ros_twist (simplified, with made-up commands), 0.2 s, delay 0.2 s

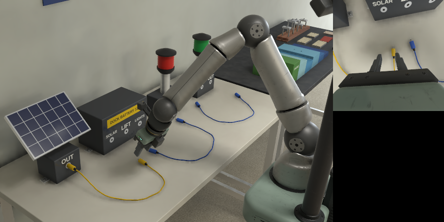R 500 255 79, 46 -5 -89, -11 -99 0, 38. Camera -276 1196 900, 51 -71 -48, -80 -60 3

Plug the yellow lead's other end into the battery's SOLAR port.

twist: {linear: {x: -0.004, y: -0.011, z: -0.011}, angular: {x: 0.00, y: 0.00, z: 0.00}}
gripper: {position: 0.038}
